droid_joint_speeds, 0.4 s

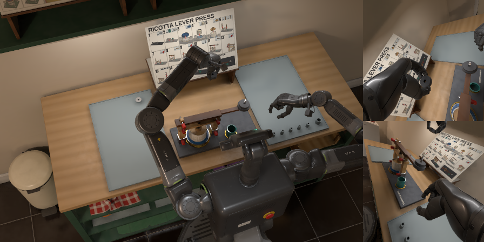R joints 89 103 -85 121 130 -48 -32, 352 -327 152, 1 37 -93, 76 60 25, 15, tips 15 26 124, 15 69 125, 7 43 74, -10 41 66, -22 39 60. L joints 125 11 -94 69 114 -66 13, 528 -77 340, -8 -3 -100, -65 76 3, 28, tips 15 -25 124, 24 -67 125, 6 -68 125, -10 -43 56, -22 -42 51. Torso joints 231. Base. Camera -410 425 1708, 48 -19 -86, -35 -94 1

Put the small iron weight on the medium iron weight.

[0.00, 0.00, 0.00, 0.00, 0.00, 0.00, 0.00, 0.84, 0.000, 0.000, 0.000, 0.000, 0.000, 0.000, 0.000, 0.000, 0.000, 0.000, 0.000, 0.000, 0.000, 0.000, 0.000, -0.07, -0.27, 0.15, 0.12, 0.08, 0.06, -0.34, 0.87, 0.000, 0.000, 0.000, 0.000, 0.000, 0.000, 0.000, 0.000, 0.000, 0.000, 0.000, 0.000, 0.000, 0.000, 0.000, 0.000, 0.000, 0.000, 0.000]
